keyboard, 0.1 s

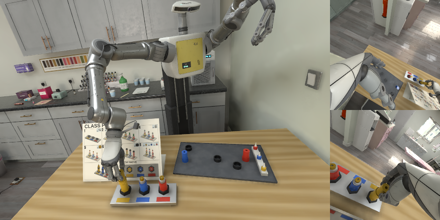R -240 478 503, 1 100 0, -15 0 -99, 20, tips 15 31 134, 26 68 136, 7 67 135, -11 43 68. L 251 7 603, -67 73 13, -52 -59 62, 104, tips 9 10 133, 25 -112 135, 6 -113 135, -11 -113 131. Base. Camera 593, -5 40 91, 99 12 0

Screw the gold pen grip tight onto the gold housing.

R> e8 x15 thumb 0 2 -1 index 1 -1 -1 middle 0 -2 -1 L> d1
